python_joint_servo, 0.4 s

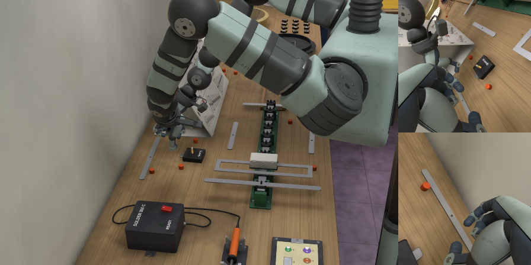R joints 114 -5 12 88 -6 8 -24, 573 -48 867, -1 0 -100, 85 52 -1, 16, tips 14 19 91, 14 59 92, 5 36 63, -8 34 56. L joints 131 14 10 111 -20 -9 -77, 473 95 946, 8 1 -100, -26 96 -1, 22, tips 14 -15 90, 13 -63 92, 6 -36 62, -9 -34 56. Torso joints 766. Base. Camera -86 1064 1638, 39 -77 -51, -90 -43 -5
right.servo_j([1.992, -0.088, 0.209, 1.539, -0.102, 0.134, -0.412])
right.gripper.move(0.016)
right.move_thumb(0.014, 0.019, 0.091)
right.move_index(0.014, 0.059, 0.092)
right.move_middle(0.005, 0.036, 0.063)
right.move_ring(-0.008, 0.034, 0.056)
left.servo_j([2.290, 0.241, 0.177, 1.937, -0.342, -0.154, -1.335])
left.gripper.move(0.022)
left.move_thumb(0.014, -0.015, 0.090)
left.move_index(0.013, -0.063, 0.092)
left.move_middle(0.006, -0.036, 0.062)
left.move_ring(-0.009, -0.034, 0.056)
torso.move(0.766)
base.move(0.000, 0.000, 0.000)

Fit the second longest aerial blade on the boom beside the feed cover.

right.servo_j([1.788, -0.231, 0.278, 1.153, 0.183, 0.023, -0.132])
left.servo_j([2.252, 0.292, 0.122, 1.998, -0.369, -0.158, -1.391])
left.move_thumb(0.013, -0.015, 0.090)
